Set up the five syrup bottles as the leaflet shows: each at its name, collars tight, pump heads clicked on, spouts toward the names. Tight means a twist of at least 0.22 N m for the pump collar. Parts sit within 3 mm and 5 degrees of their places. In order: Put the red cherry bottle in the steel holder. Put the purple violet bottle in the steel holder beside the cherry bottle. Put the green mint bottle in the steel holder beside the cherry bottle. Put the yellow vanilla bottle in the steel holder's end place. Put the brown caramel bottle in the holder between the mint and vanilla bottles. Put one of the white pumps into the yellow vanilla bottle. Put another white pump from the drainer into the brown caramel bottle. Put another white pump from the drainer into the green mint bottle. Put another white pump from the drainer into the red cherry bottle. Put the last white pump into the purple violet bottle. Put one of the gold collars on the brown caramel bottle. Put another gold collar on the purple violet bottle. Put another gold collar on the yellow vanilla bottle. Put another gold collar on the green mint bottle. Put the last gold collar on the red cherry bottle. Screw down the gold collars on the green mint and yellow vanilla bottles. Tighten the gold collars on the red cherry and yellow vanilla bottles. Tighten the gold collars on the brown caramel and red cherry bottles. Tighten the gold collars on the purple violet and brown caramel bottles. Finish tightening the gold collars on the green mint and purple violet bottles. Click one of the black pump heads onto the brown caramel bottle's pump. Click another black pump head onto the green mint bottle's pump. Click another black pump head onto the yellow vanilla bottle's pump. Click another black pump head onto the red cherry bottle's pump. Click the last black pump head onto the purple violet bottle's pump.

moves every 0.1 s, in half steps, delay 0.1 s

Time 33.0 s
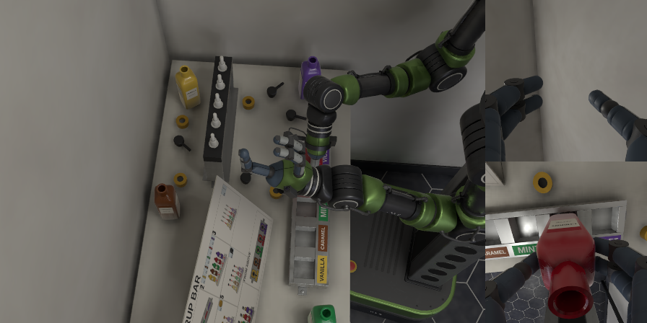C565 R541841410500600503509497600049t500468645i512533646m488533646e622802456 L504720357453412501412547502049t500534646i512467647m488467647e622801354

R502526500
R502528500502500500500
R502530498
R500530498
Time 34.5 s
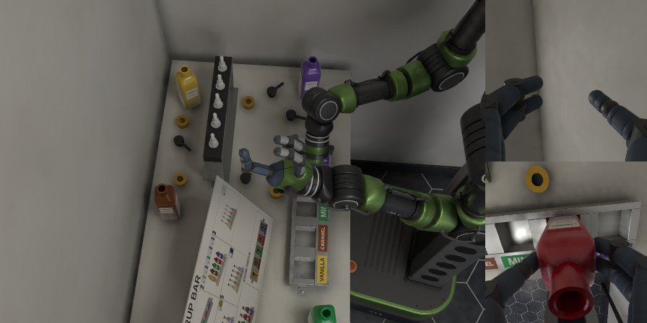C565 R541852409500600504509496600052t500466645i512535646m488535646e623802456 L504720357453412501412547502049t500534646i512467647m488467647e622801354

Rt500496500i500504500m500504500
Rt500494500i500504500m500504500
Ri500502500m500502500
Rt500498501m500501500
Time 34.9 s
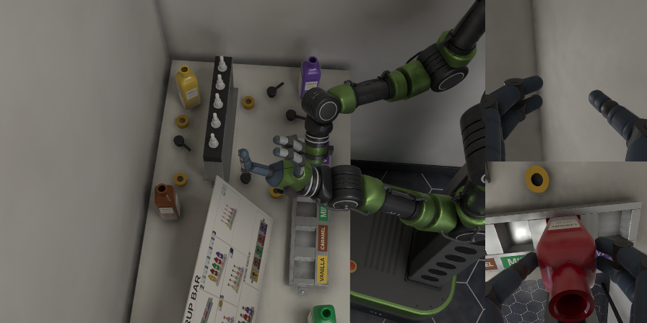C565 R541853409500600504509496600061t500461645i512539646m488539646e623802456 L504720357453412501412547502049t500534646i512467647m488467647e622801354

hold
R502496502
R502486502
R502470502
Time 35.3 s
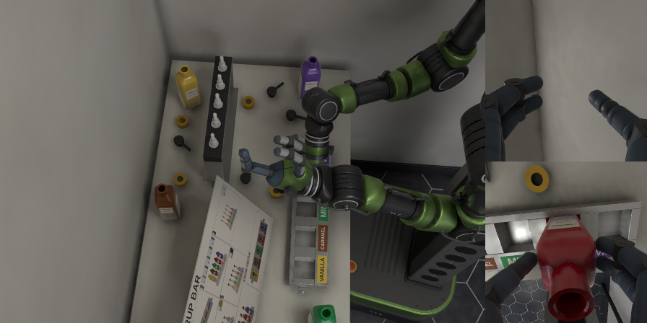C565 R541852409500600504509496600062t500460646i512539646m488539646e623802456 L504720357453412501412547502049t500534646i512467647m488467647e622801354

R502440500
R502410500502498500500
R502390502508490498500
R504384504514478501500
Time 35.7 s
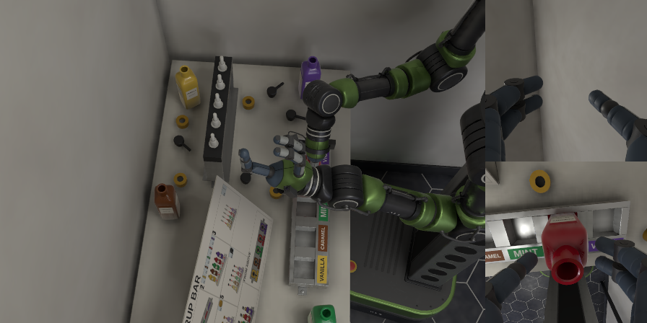C565 R541840409500600505507495600062t500460646i512539646m488539646e621802455 L504720357453412501412547502049t500534646i512467647m488467647e622801354

R505398510516470507500
R507418516511466515500
R510444535509464526500
R513462551508462536500
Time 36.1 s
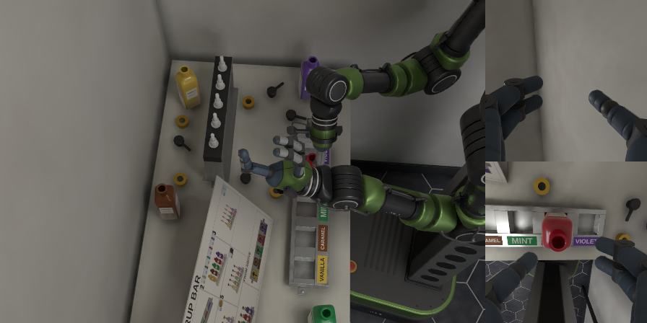C565 R541825412491599512490487599062t500460646i512539646m488539646e618801454 L504720357453412501412547502049t500534646i512467647m488467647e622801354

R516478573516452549500
R518488587525440555500
R518498591535430556500
R516502587542424550500
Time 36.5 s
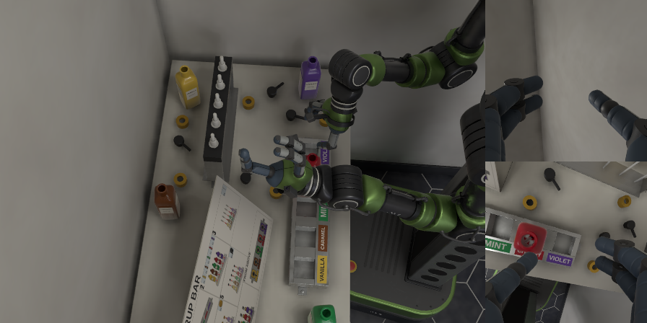C565 R543822425458590514465470589062t500460646i512539646m488539646e633803460 L504719358453412501412547502049t500534646i512467647m488467647e622801354

R512504579546422544500
R508504573546422538500
R509504567546422532500
R507504564547424528500
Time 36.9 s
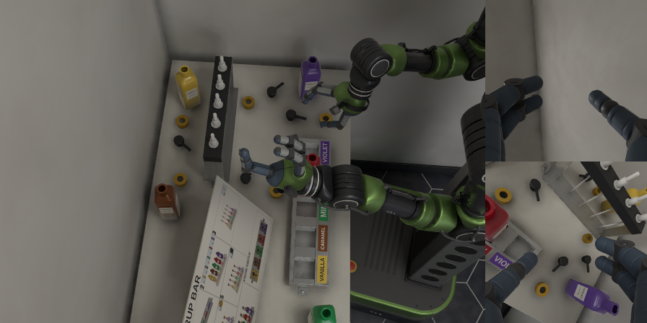C565 R543822438432573510443439555062t500460646i512539646m488539646e649802465 L504720358453412501412547502049t500534646i512467647m488467647e622801354

R507502560547424524500
R505502560547424520500
R503502558549424514500
R503502556554424509500
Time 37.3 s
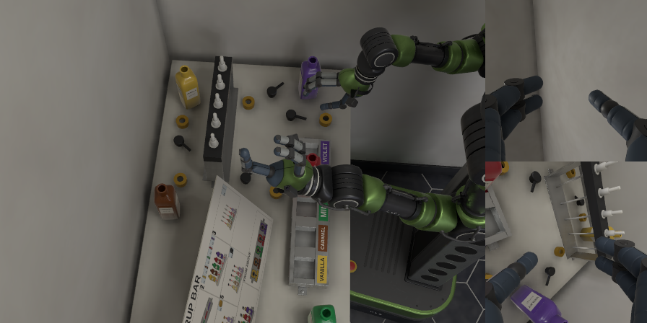C565 R544823448422563495437423509062t500460646i512539646m488539646e658800464 L504719358453412501412547502049t500534646i512467647m488467647e622801354

R503502554560424501500
R503500554562424493500
R501500554567424487500
R501500554567424483500
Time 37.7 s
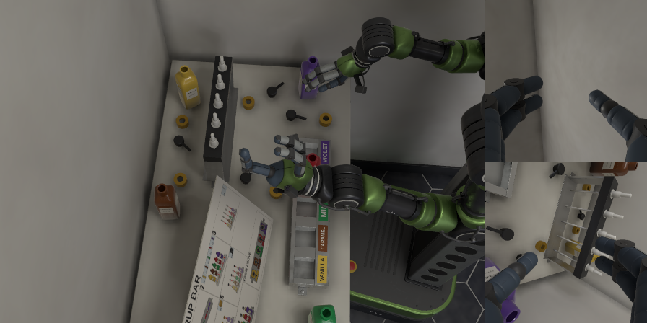C565 R544823457428567484444430455062t500460646i512539646m488539646e656800461 L504719358453412501412547502049t500534646i512467647m488467647e622801354

R499500556569424477500
R499498556568426471500
R497498560566428463500
R497498564564430457500
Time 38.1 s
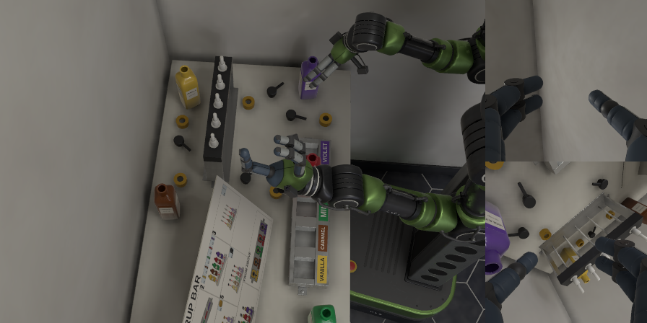C565 R544823467447583485466463414062t500460646i512539646m488539646e648802461 L504719358453412501412547502049t500534646i512467647m488467647e622801354

R496500576557434447500
R498504586547440440500
R502518590529450439500
R506530584513460443500
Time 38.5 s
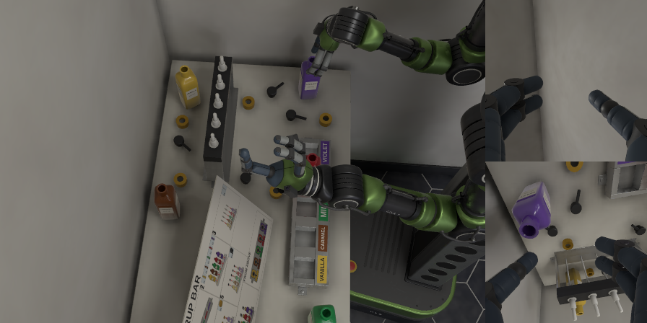C565 R544825481480598497495496400062t500460646i512539646m488539646e634803461 L504720357453412501412547502049t500534646i512467647m488467647e622801354

R507536560502472458500
R506534534499480474500
R505522512
hold
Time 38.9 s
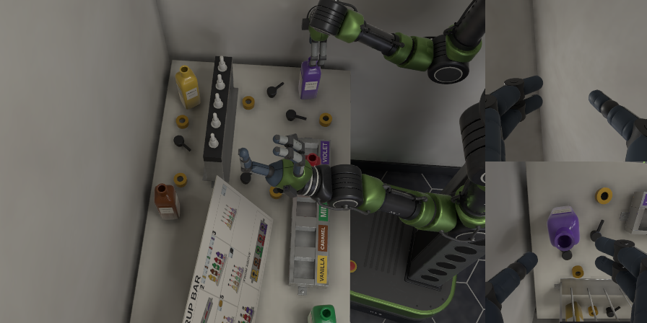C565 R545831489500600496508496400062t500460646i512539646m488539646e628803462 L504720358453412501412547502049t500534646i512467647m488467647e622801354

hold
R502500498500500500500
hold
hold
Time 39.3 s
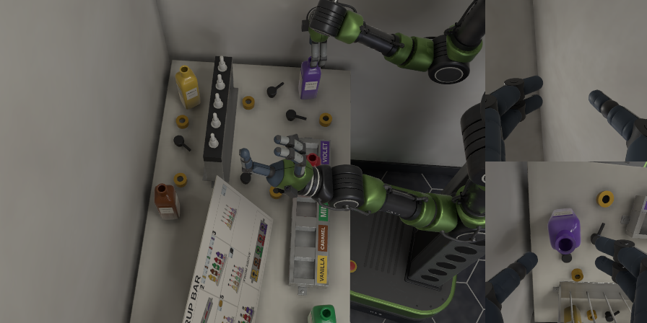C565 R546831489500600496508496400062t500460646i512539646m488539646e628803462 L504720358453412501412547502049t500534646i512467647m488467647e622801354

R500508500t500497500i500503500m500503500
R500520498
R500538498500498500500
R500554498
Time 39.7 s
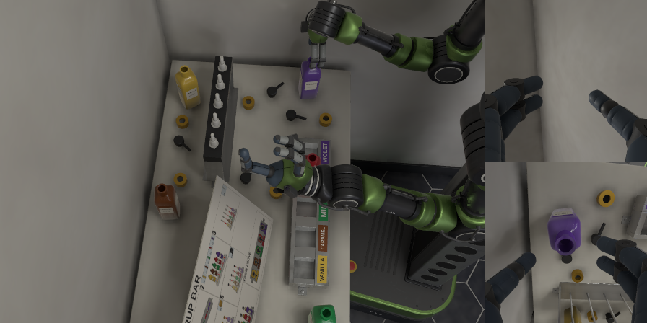C565 R545834489500600496509496400067t500457646i512541646m488542646e628803462 L504720358453412501412547502049t500534646i512467647m488467647e622801354

R500564500
R502568500
R502568500
R502566500
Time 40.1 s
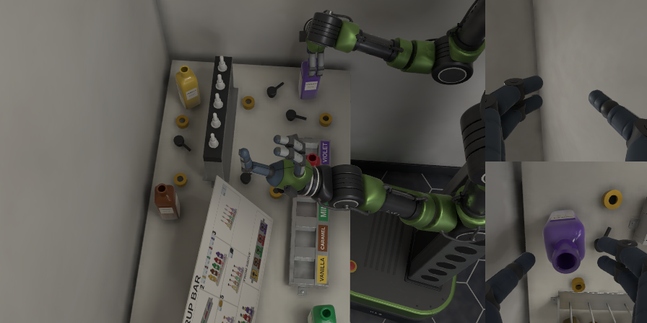C565 R545845489501600496509496401068t500457646i512542646m488542646e631803461 L504720358453412501412547502049t500534646i512467647m488467647e622801354

R502556500
R502540498
R502522498
hold
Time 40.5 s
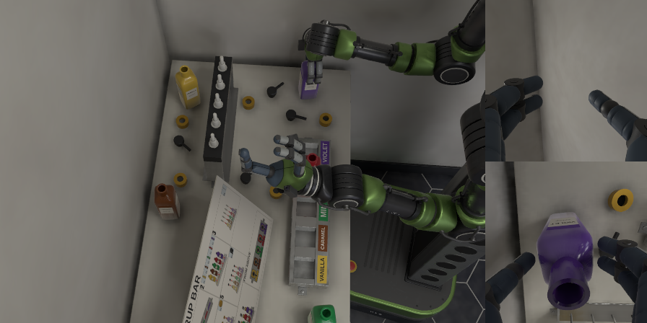C565 R545853489501600496509496400068t500457646i512542646m488542646e632803461 L504720358453412501412547502049t500534646i512467647m488467647e622801354

R502502500
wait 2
Rt500505500i500495500m500495500
hold
Rt500505500i500495500m500495500
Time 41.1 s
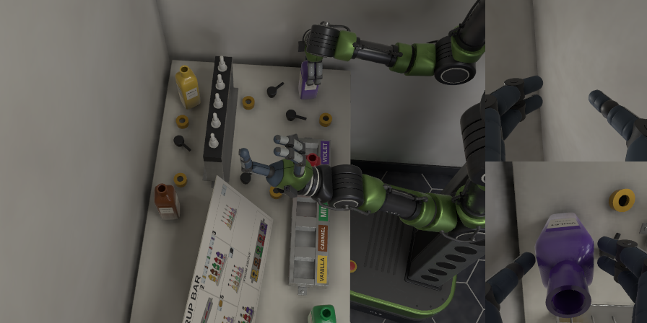C565 R545854489500600496509496400063t500459646i512540646m488540646e632803461 L504720358453412501412547502049t500534646i512467647m488467647e622801354

Rt500505500i500495500m500495500
Rt500505500i500495500m500495500
Rt500505500i500495500m500495500
Rt500500499i500495500m500495500
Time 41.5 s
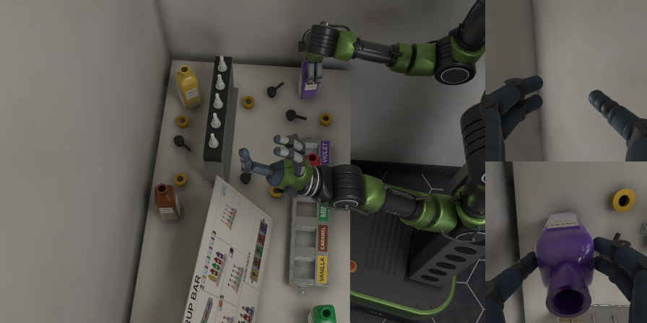C565 R545854489500600496509496400052t500465646i512534647m488534646e632803461 L504720358453412501412547502049t500534646i512467647m488467647e622801354

Rt500505499i500496500m500497500
Rt500516496i500489498m500489498
Rt500526493i500482496m500482496
R502492500t500528491i500479495m500479495
R502480500t500528491i500478494m500478494
R502456498
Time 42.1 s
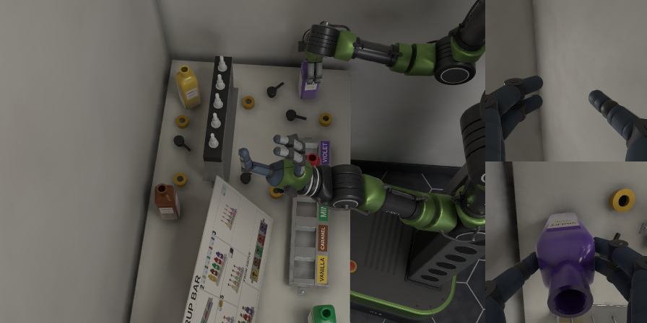C565 R545853489501600496509496400049t500467645i512533647m488533646e632803461 L504720358453412501412547502049t500534646i512467647m488467647e622801354

R500426492500498500500i500477494
R501412482500492500500
R500422468500484500500
R499444448500470500500
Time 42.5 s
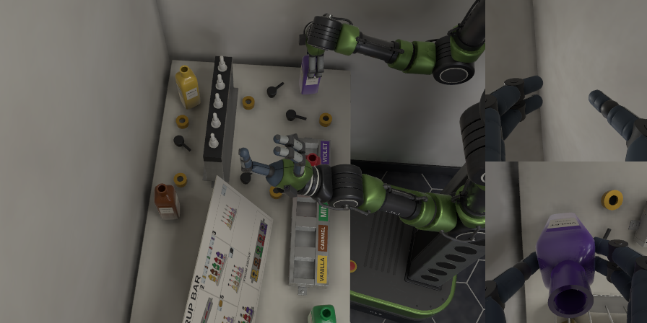C565 R545841486501600496513496401049t500467645i512533647m488533646e631803461 L504719358453412501412547502049t500534646i512467647m488467647e622801354

R498466424500454500500
R499476398500436500500
R500480380500418500500
R500480370500406500500
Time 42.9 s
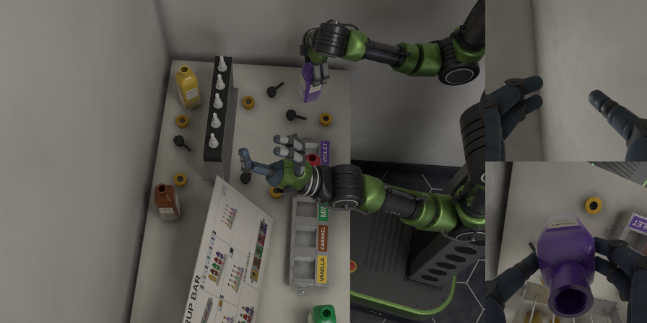C565 R544837471502600497544497410049t500467645i512533647m488533646e634803461 L504720358453412501412547502049t500534646i512467647m488467647e622801354

R500484370500398500500
R498488370498396500500
R496492370498396500500
R494500376498404500500
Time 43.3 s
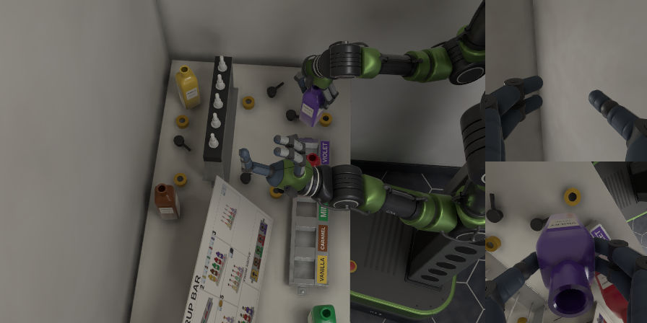C565 R544835450504600500587496451049t500467645i512533647m488533646e638803461 L504720357453412501412547502049t500534646i512467647m488467647e622801354

R492508385498418500500
R493516408496440500500
R495520438496464502500
R498518466496482502500
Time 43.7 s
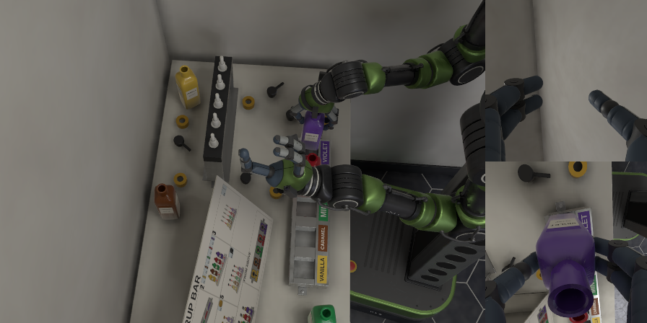C565 R543838433504600501599496488049t500467645i512533647m488533646e636803461 L504720357453412501412547502049t500534646i512467647m488467647e622801354

R501510486
hold
R502498500500500500500
hold
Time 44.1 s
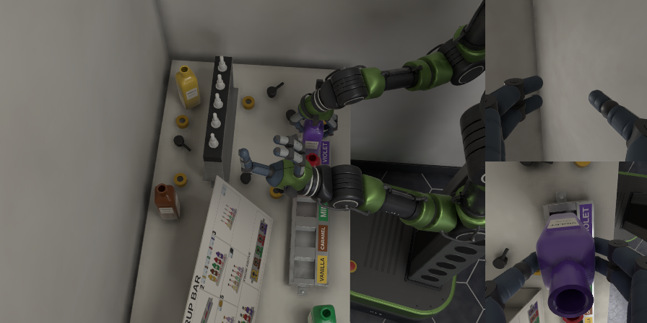C565 R542840431504600500600496491049t500467645i512533647m488533646e636803461 L504720358453412501412547502049t500534646i512467647m488467647e622801354

hold
R502502500
R502510500
R504518500
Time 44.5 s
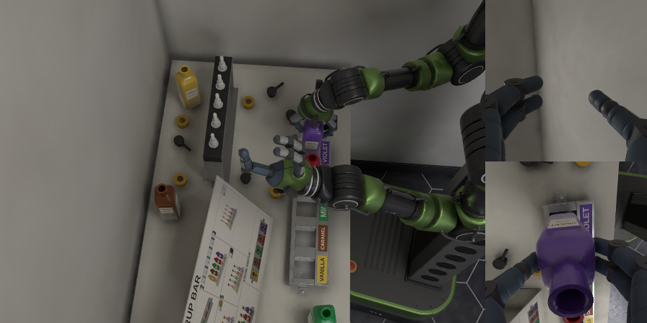C565 R542841431504600500600496491049t500467645i512533647m488533646e636803461 L504720357453412501412547502049t500534646i512467647m488467647e622801354

R502522500
R502524500t500526492
R502526500
R502528500
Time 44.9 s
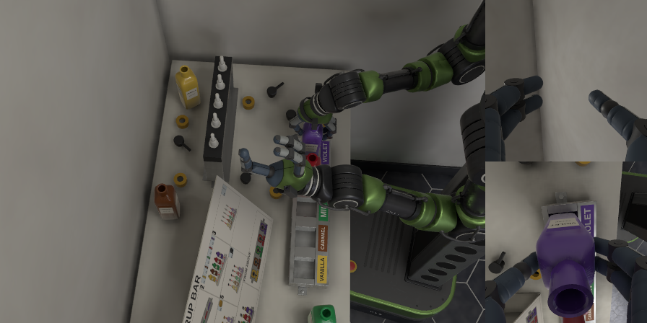C565 R542845431504600500600496491049t500467645i512533647m488533646e637803461 L504720358453412501412547502049t500534646i512467647m488467647e622801354

R500530500500500500500
R500530500
R500526500
R502514500
